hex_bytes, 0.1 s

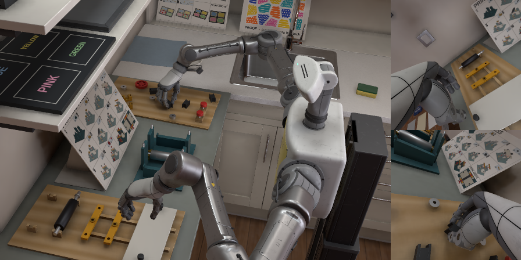R -44 1199 1787, 0 100 0, -77 0 -64, 16, tips 16 35 134, 25 67 135, 6 66 135, -11 64 132. L -89 1022 967, -1 100 0, 98 1 -20, 46, tips 13 -20 134, 25 -82 136, 6 -82 135, -11 -83 131. Base. Camera 1235, 4 60 80, 100 -6 0

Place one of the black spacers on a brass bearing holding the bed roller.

80F817720800800800FE58008008008008008007FA80980D8008008008008008008008008008D3800800800800800800800800800800800800800800800
